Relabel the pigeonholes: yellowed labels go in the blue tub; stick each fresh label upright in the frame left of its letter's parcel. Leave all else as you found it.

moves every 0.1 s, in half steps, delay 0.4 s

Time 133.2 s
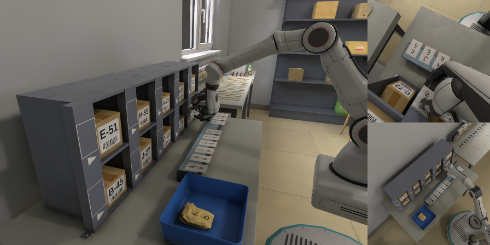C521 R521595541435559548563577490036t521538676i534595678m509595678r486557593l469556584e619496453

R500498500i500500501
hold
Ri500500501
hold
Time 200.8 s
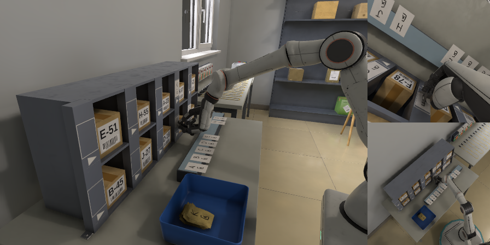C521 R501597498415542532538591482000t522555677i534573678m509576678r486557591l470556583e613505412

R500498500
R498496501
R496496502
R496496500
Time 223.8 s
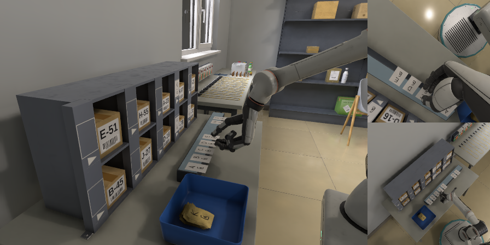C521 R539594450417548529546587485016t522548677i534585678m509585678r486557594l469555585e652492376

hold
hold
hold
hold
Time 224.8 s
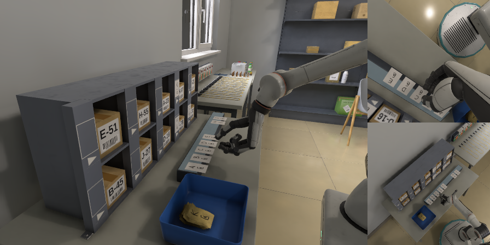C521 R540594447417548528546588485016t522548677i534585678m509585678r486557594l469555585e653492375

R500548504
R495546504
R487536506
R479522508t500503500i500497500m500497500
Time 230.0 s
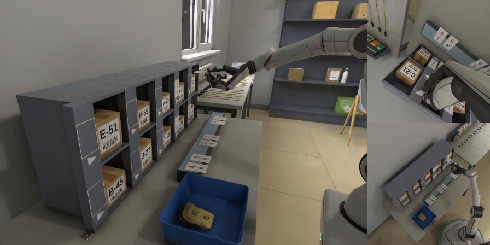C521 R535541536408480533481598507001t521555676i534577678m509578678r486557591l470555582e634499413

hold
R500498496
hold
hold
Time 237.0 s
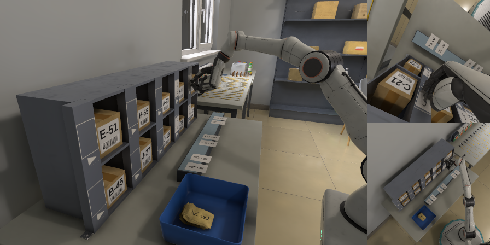C521 R516556543413534536529594482002t521555675i534579678m509577676r486557591l470555582e613518435

R498506496t501477503m500509500r500500501l501500501
R496504497t500482503m500498500
Rt500484503m500493500
Rt500486503
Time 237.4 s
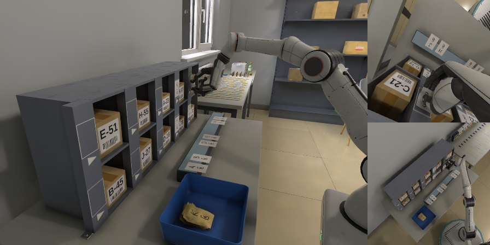C521 R516557543413534536529594482028t521545674i534592678m509596678r486557593l469555584e614517434

hold
Rt500487503
hold
Rt500487503
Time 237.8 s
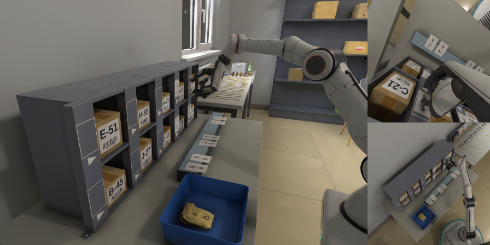C521 R517559543413534536529594482035t522537675i534593678m509595678r486557594l470555585e615517433

R497502495
R506512488
R501514488t499489501
R484508494t498495500
R486516502t498500500
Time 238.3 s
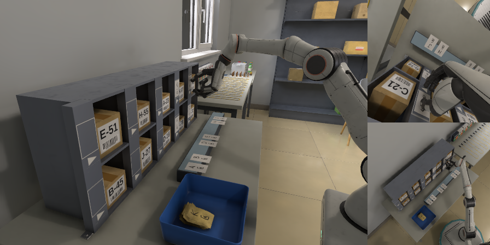C521 R518559542413534536529594482034t522537677i534593678m509593677r486557594l470555585e615516432

R507542514t497501500
R510548520t498504500
R493522517t500508499
R486498494t501508499
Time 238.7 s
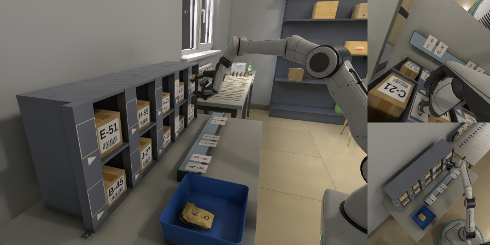C521 R518561541413533536528594482042t523529678i534593678m509593677r486557594l470555585e616514431

R492500466t503506499
R494500465t501505499
R486496489t500502499
R486498494
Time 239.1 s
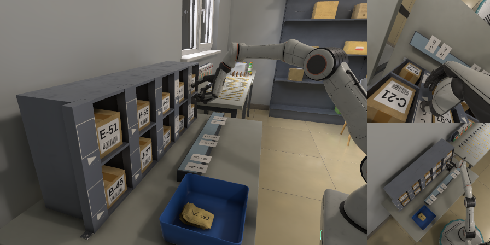C521 R519567545413533535528594483036t519535677i534593678m509593677r486557594l470555585e615516433

R499500470t500499500
R499496465t499498501
R489496487
R491484504
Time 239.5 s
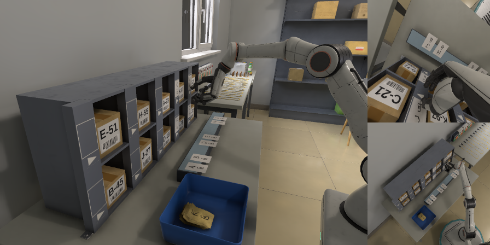C521 R516567540413534535530594482029t522542676i534593678m509593677r486557594l470555585e615514431

R508460498
R509456496
R494478501
R494500512
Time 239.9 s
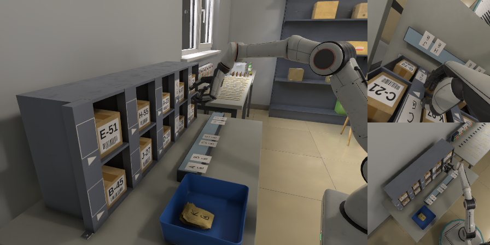C521 R515567536413534535530594482030t521542676i534593678m509593677r486557594l470555585e615512428

R519502515
R532500525
R529498537
R508498536
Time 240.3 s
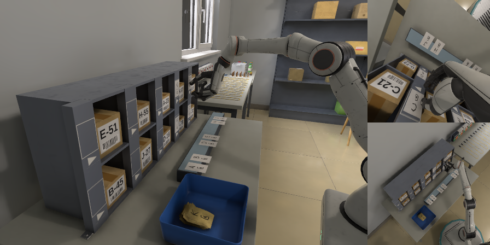C521 R515561536413535535530594482030t520542676i534593678m509593677r486557594l470555585e615513429

R486500522
R487482504
R507458492
R509454491
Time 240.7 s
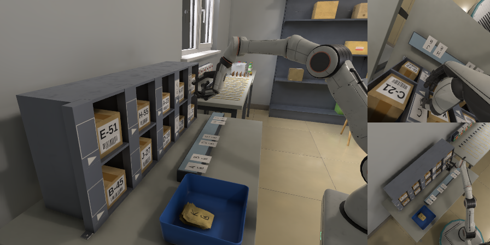C521 R520561543413535535530594482031t521540677i534593678m509593677r486557594l470555585e615517434

R494476501
R486502494
R498504468
R498498463
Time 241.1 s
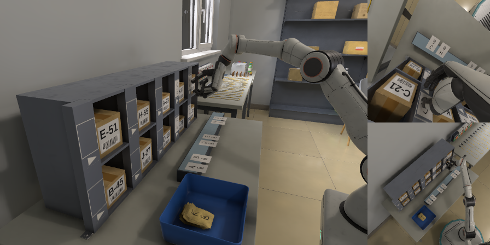C521 R519556544413534535530594482031t521541677i534593678m509593677r486557594l470555585e615518435

R488496488
R486502494
R499502470
R498498463
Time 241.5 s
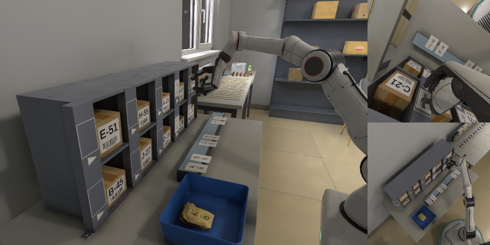C521 R518555541413534535529594482031t521540677i534593678m509593677r486557594l470555585e616514431

R488494488
R493498503
R516496497
R532488487t501504500i500495500m500496500
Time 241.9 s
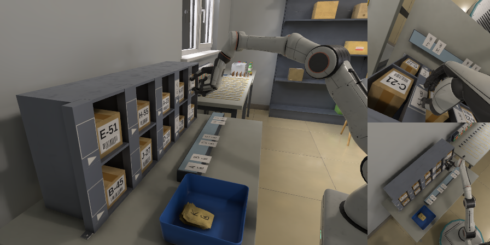C521 R516556536413534535529594482031t521540677i534593678m509593677r486557594l470555585e616512428

R540482485
R548494493t500505500i500495500m500496500
R555518500501498497500t500504500i500496500m500496500
R565540506499496494500m500496500
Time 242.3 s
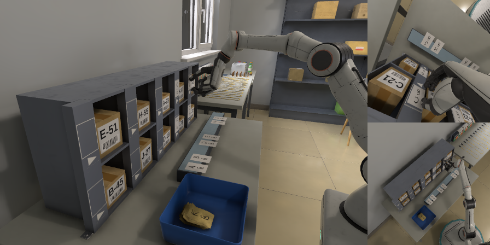C521 R517555536413534535529594482031t521540677i534592678m509593677r486557594l470555585e617510427

R574554511498496492500t500500499i500499500m500500501r500500499l500500499
R578562514498496492500t500501500m500499500r501500500l501500500
R578562514500496491500i500499500m499500500r500500499
R579562513500498491500m500499500l500500499
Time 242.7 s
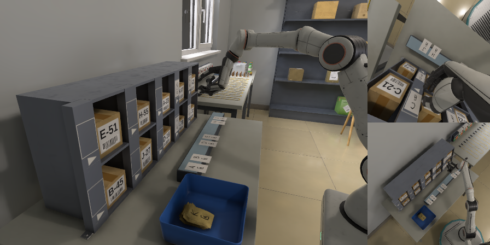C521 R528556535413535535531594483019t521547676i534586678m509587678r486557594l470555585e623506423

R579562513498498492500i499500500m500499500r500500501l500500501
R578562514498496492500r500500501l500500501
R578564514500496491500m500499500
R572560512500498491500
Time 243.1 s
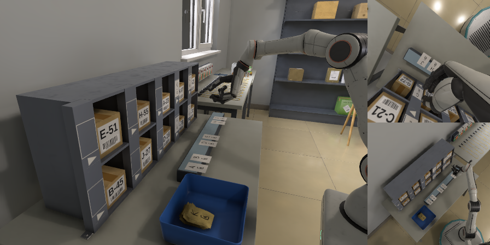C521 R545570538414540532537592483017t522548676i534585678m509586678r486557593l470555584e628505424

R564550509498498492500i501500500
R550538507499498494500
R536528505500500496500
R519516502
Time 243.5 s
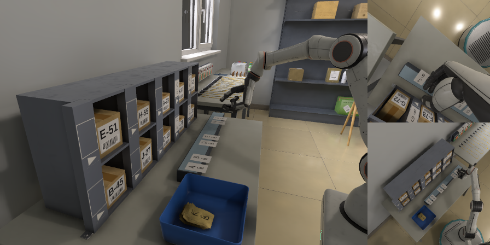C521 R562585542415545529542589484016t522548676i533585678m509585678r486557594l470555585e632506427

R509506500
hold
hold
hold
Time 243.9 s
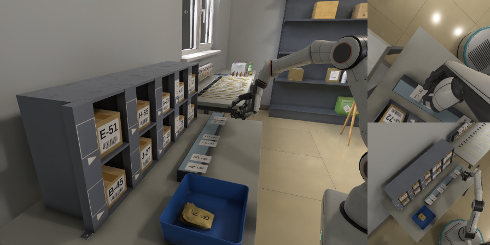C521 R572594544416548527545588485016t522548676i534585678m509585678r486557594l470555585e634508429

R500516500
R496534502501500497500
R492546502
R488544503
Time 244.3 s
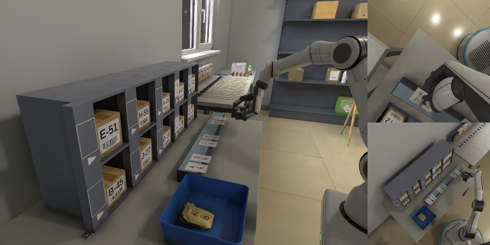C521 R573594544417548528546588485016t522548676i534585678m509585678r486557594l470555585e634508429

R485536505
R478522506t500502500i500497500m500497500
R476510505t500504500i500495500m500495500
R477502507t500504500i500495500m500495500
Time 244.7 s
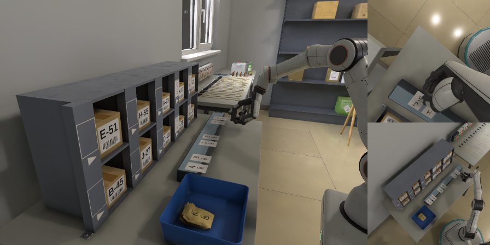C521 R571604545417549528547587485016t522548676i534585678m509585678r486557594l470555585e633510433

R488500503t500504500i500495500m500495500
R496498500t500504500i500495500m500495500
Rt500504500i500494500m500495500
Rt500504500m500496500
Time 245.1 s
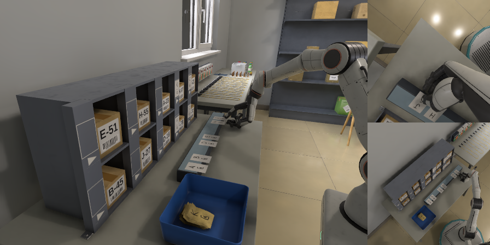C521 R566607547417549528547587485008t522551677i534581678m509581678r486557594l470555585e630513435

R501496497t500500499i499500499m500500499r500500499l500500499
R499492498m500500499r500500498l500500498
R497490499
R497488499
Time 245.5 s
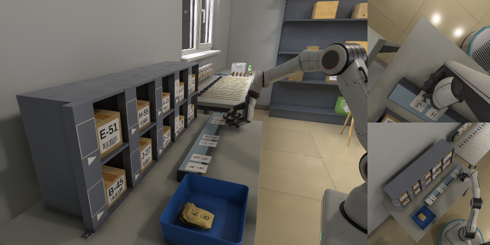C521 R566607547417549528547587485000t522554677i534574678m509576679r486557594l470555585e630513435

R496482500
R493478499r500501499l501500499
R493472499
R497474499
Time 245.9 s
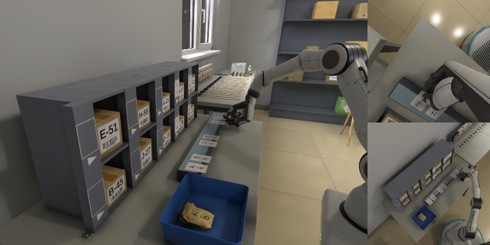C521 R565606547417549528547587485000t522554676i533576677m509576677r486557592l469555583e630513435

R499484498
hold
hold
R497474495
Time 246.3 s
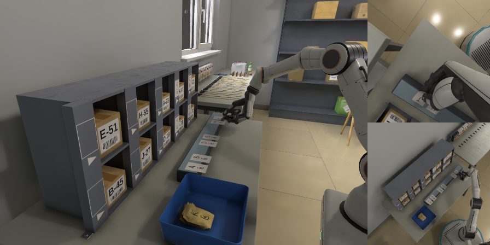C521 R564601547417549528547587485001t522554676i533576677m509577678r486558591l470555582e630512434

R489450486499500503500
R472450460503500510500
R457468434506500517500
R446476415509500522500
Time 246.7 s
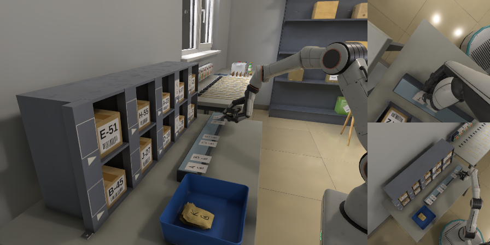C521 R563599547417549528547587485001t522554676i533576677m509576678r486558591l470555582e630512434

R442478408510500526500
R445480409511500528500
R446482406511500528500
R445482409509500527500
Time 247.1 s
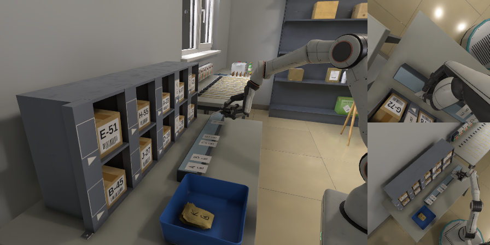C521 R554590535412538530536592488001t522554676i533576677m509576678r486558591l470555582e631504422

R446482411509500527500
R448484414510500526500
R449486418509500524500
R450486420508500525500
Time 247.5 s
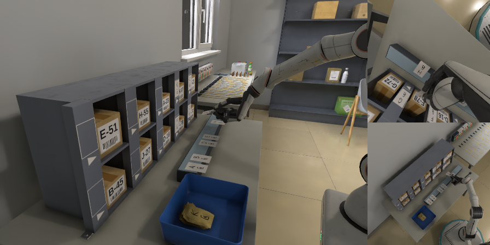C521 R542585515407516533516599495001t522554676i533576677m509576678r486558591l470555582e634496406

R452486423507498523500
R456488432508498521500
R463488442507500519500
R472492456504500513500
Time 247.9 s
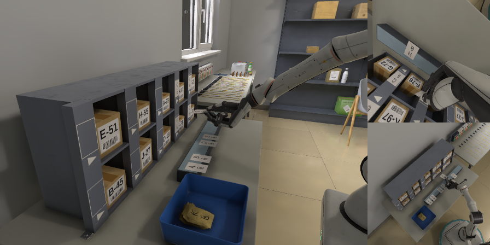C521 R530580496406496535496600502001t522554676i533576677m509576678r486558591l470555582e637494395

R480494467504498509500
R490496483
hold
hold
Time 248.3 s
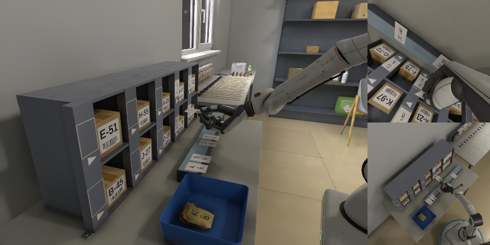C521 R522577484408482535483598506001t522554676i533576677m509576678r486558591l470555582e637493391

hold
hold
hold
R501500502
